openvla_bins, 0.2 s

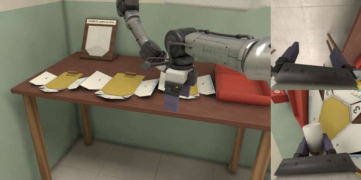R 198 -103 1162, 77 40 50, -53 84 15, 41. L 127 27 729, 0 90 43, 48 -38 79, 94. Base. Camera 516, 0 -90 -43

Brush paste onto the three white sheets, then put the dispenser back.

128 128 128 128 128 128 97 128 128 128 128 128 128 255 135 115 103
